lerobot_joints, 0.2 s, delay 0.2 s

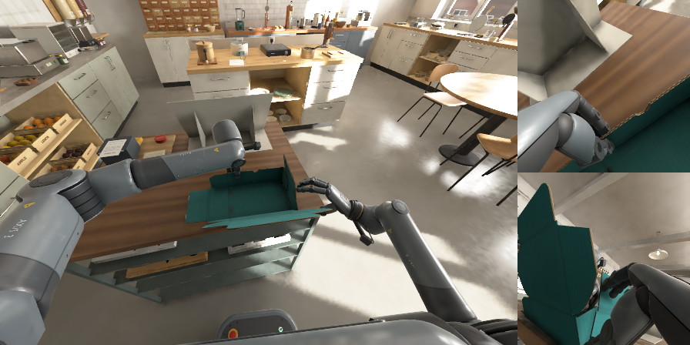R joints -18 34 9 114 132 -59 -67, 440 -189 938, 26 87 -43, 48 27 84, 78, tips 17 -1 124, 28 94 126, 6 94 125, -17 94 121. L joints 68 41 -72 97 57 -80 76, 597 35 914, -29 -1 -96, -95 -8 29, 0, tips 16 -37 123, 24 -51 124, 6 -52 124, -13 -52 120. Torso joints 659. Base. Camera 128 -8 1415, 69 -6 -72, -9 -100 0
{"right_j1.pos": -17.9, "right_j2.pos": 33.5, "right_j3.pos": 9.0, "right_j4.pos": 113.5, "right_j5.pos": 132.2, "right_j6.pos": -58.8, "right_j7.pos": -66.5, "right_grip.pos": 82, "right_thumb_x.pos": 16.5, "right_thumb_y.pos": -0.8, "right_thumb_z.pos": 123.6, "right_index_x.pos": 27.9, "right_index_y.pos": 94.2, "right_index_z.pos": 125.6, "right_middle_x.pos": 5.6, "right_middle_y.pos": 94.2, "right_middle_z.pos": 124.7, "right_ring_x.pos": -16.8, "right_ring_y.pos": 94.3, "right_ring_z.pos": 120.9, "left_j1.pos": 67.6, "left_j2.pos": 40.6, "left_j3.pos": -72.0, "left_j4.pos": 96.8, "left_j5.pos": 56.9, "left_j6.pos": -79.6, "left_j7.pos": 76.0, "left_grip.pos": 0, "left_thumb_x.pos": 16.3, "left_thumb_y.pos": -37.2, "left_thumb_z.pos": 123.3, "left_index_x.pos": 23.8, "left_index_y.pos": -50.9, "left_index_z.pos": 124.3, "left_middle_x.pos": 5.6, "left_middle_y.pos": -51.6, "left_middle_z.pos": 123.6, "left_ring_x.pos": -13.0, "left_ring_y.pos": -51.5, "left_ring_z.pos": 120.2, "t1.pos": 659.2, "forward.pos": 0.0, "left.pos": 0.0, "turn_left.pos": 0.0}

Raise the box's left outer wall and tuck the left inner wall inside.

{"right_j1.pos": -23.8, "right_j2.pos": 29.5, "right_j3.pos": 8.1, "right_j4.pos": 118.0, "right_j5.pos": 131.8, "right_j6.pos": -48.8, "right_j7.pos": -62.8, "right_grip.pos": 81, "right_thumb_x.pos": 16.6, "right_thumb_y.pos": -0.7, "right_thumb_z.pos": 123.7, "right_index_x.pos": 27.9, "right_index_y.pos": 94.2, "right_index_z.pos": 124.6, "right_middle_x.pos": 5.6, "right_middle_y.pos": 94.8, "right_middle_z.pos": 124.5, "right_ring_x.pos": -16.8, "right_ring_y.pos": 94.1, "right_ring_z.pos": 120.9, "left_j1.pos": 67.0, "left_j2.pos": 40.2, "left_j3.pos": -72.6, "left_j4.pos": 96.4, "left_j5.pos": 56.9, "left_j6.pos": -79.2, "left_j7.pos": 76.1, "left_grip.pos": 0, "left_thumb_x.pos": 19.9, "left_thumb_y.pos": -61.5, "left_thumb_z.pos": 113.3, "left_index_x.pos": 22.9, "left_index_y.pos": -39.3, "left_index_z.pos": 118.7, "left_middle_x.pos": 5.6, "left_middle_y.pos": -46.0, "left_middle_z.pos": 121.2, "left_ring_x.pos": -13.0, "left_ring_y.pos": -49.2, "left_ring_z.pos": 119.4, "t1.pos": 658.6, "forward.pos": 0.0, "left.pos": 0.0, "turn_left.pos": 0.0}
